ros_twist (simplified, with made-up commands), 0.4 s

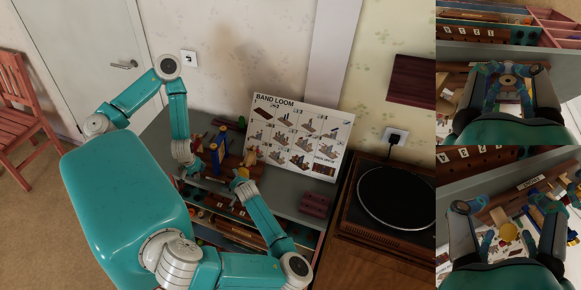R 407 18 92, 25 67 -70, 23 66 72, 83, tips 0 -48 123, 49 0 123, 0 48 123, -48 0 123. L 305 170 88, 21 15 -97, -97 19 -18, 22, tips 0 16 123, 17 0 122, 0 -20 122, -19 0 122. Base. Camera -12 -630 1125, 33 61 -72, 83 -55 -8

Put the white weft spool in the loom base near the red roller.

right_twist: {linear: {x: 0.000, y: 0.000, z: 0.000}, angular: {x: 0.00, y: 0.00, z: 0.00}}
right_gripper: {position: 0.084}
right_thumb: {thumb_x: 0.000, thumb_y: 0.000, thumb_z: 0.000}
right_index: {index_x: 0.000, index_y: 0.000, index_z: 0.000}
right_middle: {middle_x: 0.000, middle_y: 0.000, middle_z: 0.000}
right_ring: {ring_x: 0.000, ring_y: 0.000, ring_z: 0.000}
left_twist: {linear: {x: 0.061, y: 0.037, z: -0.002}, angular: {x: -0.03, y: 0.12, z: -0.01}}
left_gripper: {position: 0.008}
left_thumb: {thumb_x: 0.000, thumb_y: 0.000, thumb_z: 0.000}
left_index: {index_x: 0.000, index_y: 0.000, index_z: 0.000}
left_middle: {middle_x: 0.000, middle_y: 0.000, middle_z: 0.000}
left_ring: {ring_x: 0.000, ring_y: 0.000, ring_z: 0.000}
cmd_vel: {linear: {x: 0.000, y: 0.000}, angular: {z: 0.000}}
